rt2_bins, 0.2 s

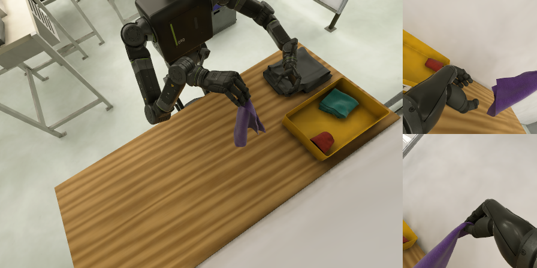R 544 -52 1270, 67 37 -65, 56 32 76, 0, tips 15 38 125, 20 50 126, 4 50 125, -12 46 122, -28 49 109. L 491 225 1024, 18 -98 -13, -98 -18 1, 44, tips 15 -17 124, 21 -76 125, 4 -76 125, -13 -77 122, -27 -78 109. Base. Camera 800 -305 1786, -41 12 -91, 54 83 -14

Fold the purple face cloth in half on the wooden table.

0 126 127 128 128 128 144 255 128 128 128 128 128 128 128 128 128 128 128 128 128 128 128 127 127 130 128 127 126 139 128 128 128 128 128 128 128 128 128 128 128 128 128 128 128 128 128 128
